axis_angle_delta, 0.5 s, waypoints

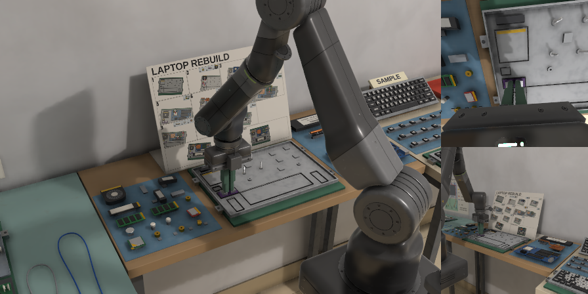R 476 139 32, 0 0 -100, 1 -100 0, 4. Base. Camera -507 653 835, 76 -38 -52, -45 -89 -1

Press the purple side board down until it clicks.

position: -0.1 0.0 -0.1; rotation: -0.28 0.94 -0.18 0.3; gripper: 0.7
base: 0.0 0.0 0.0
